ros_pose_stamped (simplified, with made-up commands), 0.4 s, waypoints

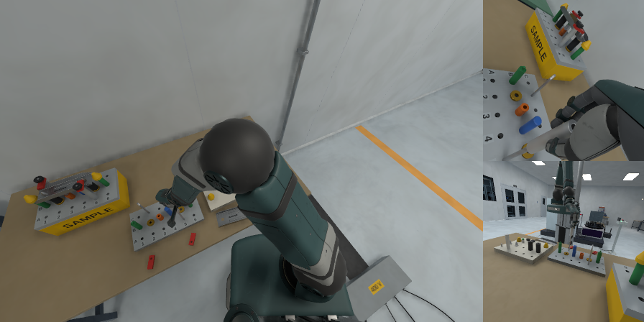R 293 457 207, 5 1 -100, 43 90 3, 11, tips 16 33 125, 24 60 125, 6 58 126. Base. Head 0 54. Camera 13 173 898, 59 0 -81, 0 -100 0
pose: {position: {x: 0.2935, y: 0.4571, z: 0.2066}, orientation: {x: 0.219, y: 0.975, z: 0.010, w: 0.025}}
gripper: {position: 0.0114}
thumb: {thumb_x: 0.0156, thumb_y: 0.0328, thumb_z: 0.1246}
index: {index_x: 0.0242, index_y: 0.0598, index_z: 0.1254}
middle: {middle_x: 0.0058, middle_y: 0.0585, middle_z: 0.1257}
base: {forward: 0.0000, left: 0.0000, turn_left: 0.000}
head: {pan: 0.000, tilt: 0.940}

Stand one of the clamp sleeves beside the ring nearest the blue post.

pose: {position: {x: 0.2934, y: 0.4574, z: 0.1404}, orientation: {x: 0.219, y: 0.975, z: 0.010, w: 0.025}}
gripper: {position: 0.0000}
thumb: {thumb_x: 0.0163, thumb_y: 0.0465, thumb_z: 0.1207}
index: {index_x: 0.0230, index_y: 0.0540, index_z: 0.1236}
middle: {middle_x: 0.0058, middle_y: 0.0495, middle_z: 0.1207}
